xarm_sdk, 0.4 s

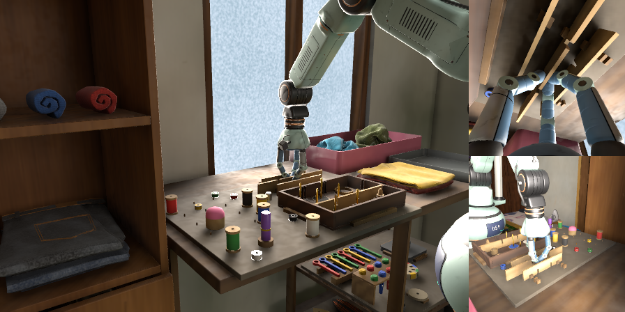R 503 -252 46, 2 -1 -100, 93 -36 2, 2, tips 0 -11 147, 7 5 145, -5 5 146. Base. Camera 1 731 366, 57 -79 -23, -81 -59 -2
arm.set_servo_cartesian([503.2, -252.4, 46.1, 178.9, 0.0, 68.7])
arm.set_gripper_position(13)
arm.move_thumb(0.0, -11.1, 146.8)
arm.move_index(7.1, 5.2, 145.5)
arm.move_middle(-5.0, 5.2, 146.2)
base.move(0.0, 0.0, 0.0)

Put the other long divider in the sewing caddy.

arm.set_servo_cartesian([501.0, -251.5, 66.9, 178.9, 0.0, 68.7])
arm.set_gripper_position(169)
arm.move_thumb(0.0, 16.4, 129.1)
arm.move_index(-20.8, -12.4, 120.9)
arm.move_middle(22.3, -13.0, 119.8)
